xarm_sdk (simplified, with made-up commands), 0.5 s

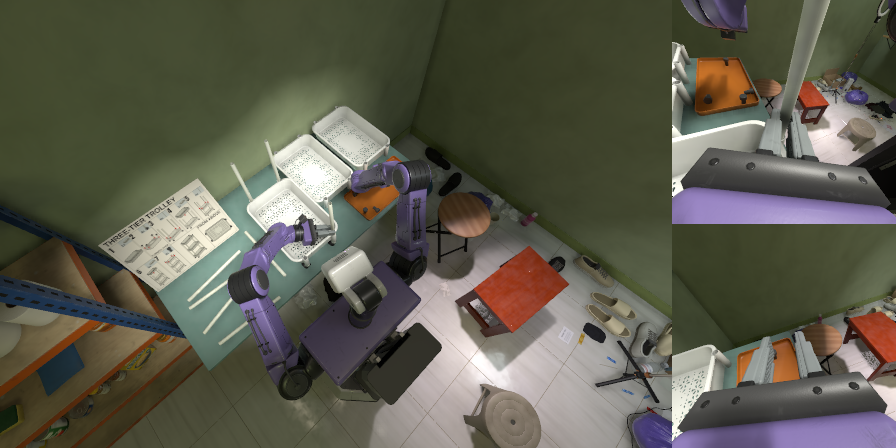R 387 -573 182, -19 -92 -34, -98 20 0, 31. L 383 -179 159, -45 -83 -32, -88 48 -1, 13. Base. Camera -21 129 1259, 34 -28 -90, -67 -74 -2
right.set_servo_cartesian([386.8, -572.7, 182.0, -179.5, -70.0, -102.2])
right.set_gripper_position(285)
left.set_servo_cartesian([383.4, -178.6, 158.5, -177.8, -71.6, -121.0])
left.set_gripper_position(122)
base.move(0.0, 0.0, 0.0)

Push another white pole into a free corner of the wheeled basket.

right.set_servo_cartesian([389.1, -573.7, 180.8, -179.9, -70.0, -101.8])
left.set_servo_cartesian([384.8, -176.9, 166.8, -179.6, -70.1, -119.4])
left.set_gripper_position(1)
